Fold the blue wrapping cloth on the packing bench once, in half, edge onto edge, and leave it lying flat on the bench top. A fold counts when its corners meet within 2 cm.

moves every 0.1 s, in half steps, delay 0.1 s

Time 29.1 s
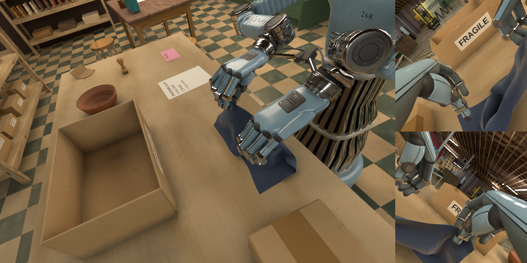C547 R508596363472593477429464440001t516579626i524599627m506594627r489591622l472595606e534580470 L525601327507600503592493537028t517432627i525388627m506387627r489387622l472384606e627575321

L501518508502464498500
L502516504502468498500
L502528504500480498500
L504542504e502514502
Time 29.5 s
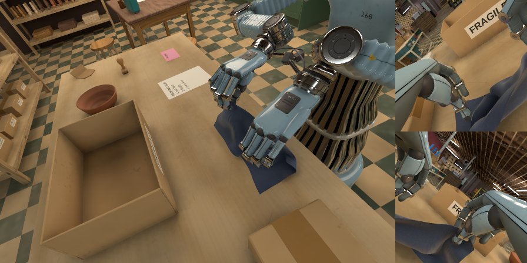C547 R508596363472593477429464440001t516579626i524599627m506594627r489591622l472595606e534580470 L525606328507600505581491557030t517434627i525388627m506388627r489387622l472384606e622578323

L504548502
L504542500
L504526502
hold
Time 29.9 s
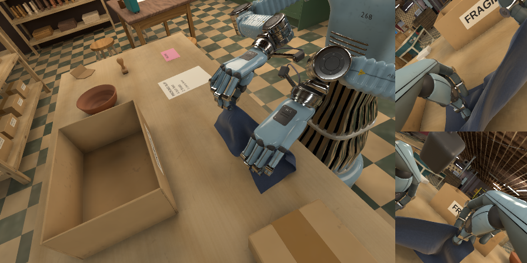C547 R508596363472593477429464440001t516579626i524599627m506594627r489591622l472595606e534580470 L526614328507600505581491558030t517434627i525388627m506388627r489387622l472384606e624581323

hold
L500500500
Lt499497501i500505500m500505500r500505500l500505500
Lt499495502
L500502500t500495501i500505500m500505500r500505500l500505500
Lt500495498i500505500m500505500r500505500l501505500
